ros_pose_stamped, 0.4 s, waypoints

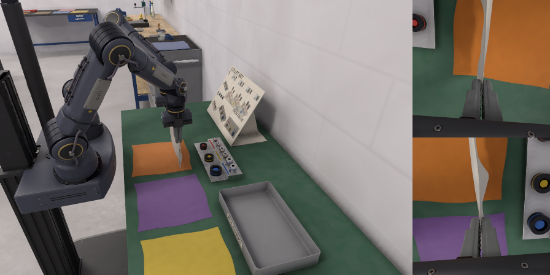R 433 -88 1011, 1 0 -100, 100 0 1, 3. L 433 100 1011, 0 0 -100, -100 1 0, 2. Base. Camera 262 -1051 1596, 25 82 -51, 96 -29 0
right_pose: {position: {x: 0.4331, y: -0.0884, z: 1.0109}, orientation: {x: 0.709, y: 0.706, z: 0.003, w: 0.003}}
right_gripper: {position: 0.0025}
left_pose: {position: {x: 0.4330, y: 0.1003, z: 1.0115}, orientation: {x: -0.705, y: 0.710, z: 0.001, w: 0.000}}
left_gripper: {position: 0.0023}
base: {forward: 0.0000, left: 0.0000, turn_left: 0.000}

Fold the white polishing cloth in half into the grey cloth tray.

right_pose: {position: {x: 0.4333, y: -0.0887, z: 1.0108}, orientation: {x: 0.709, y: 0.706, z: 0.003, w: 0.003}}
right_gripper: {position: 0.0046}
left_pose: {position: {x: 0.4332, y: 0.1002, z: 1.0114}, orientation: {x: -0.705, y: 0.710, z: 0.002, w: 0.001}}
left_gripper: {position: 0.0008}
base: {forward: -0.0004, left: -0.0879, turn_left: 0.002}
